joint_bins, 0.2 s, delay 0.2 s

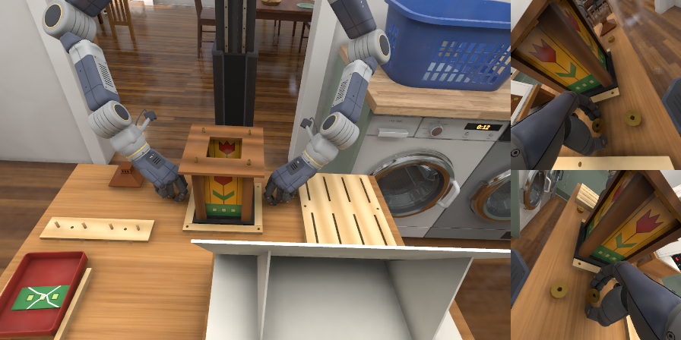R joints 60 45 -110 71 87 -39 -65, 428 -147 -5, 0 0 -100, 34 94 0, 34, tips 15 22 124, 24 72 125, 6 72 125, -10 40 66, -22 39 60. L joints 64 37 -100 70 76 -48 -69, 430 154 -5, 0 0 -100, -34 94 0, 35, tips 15 -21 125, 24 -72 126, 6 -72 125, -10 -41 66, -21 -39 60. Torso joints 756. Base. Camera 973 46 577, -74 4 -67, 0 100 6

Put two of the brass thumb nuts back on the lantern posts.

128 128 128 128 128 128 128 50 128 131 128 128 124 128 128 129 128 128 128 128 128 128 128 128 128 128 128 128 128 128 46 128 125 128 128 131 128 128 131 128 128 128 128 128 128 128 128 128 128 128
